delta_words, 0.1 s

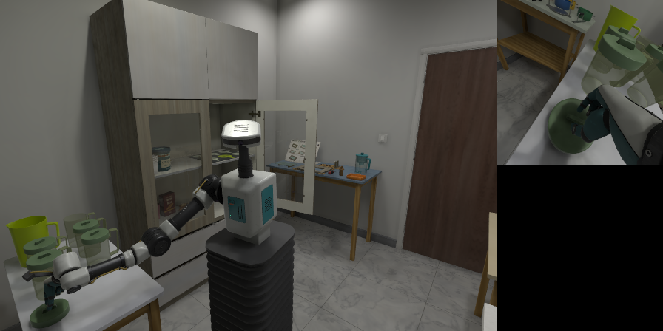R -773 727 838, -18 97 -19, -72 0 70, 13, tips 15 27 124, 16 66 125, 7 44 74, -10 40 66, -21 39 59. Base. Camera 1558, 0 23 97, 100 1 0

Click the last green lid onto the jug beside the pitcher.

R down 10 open 1t500500500i500500500m500500500r500501500l500500500 B500500500
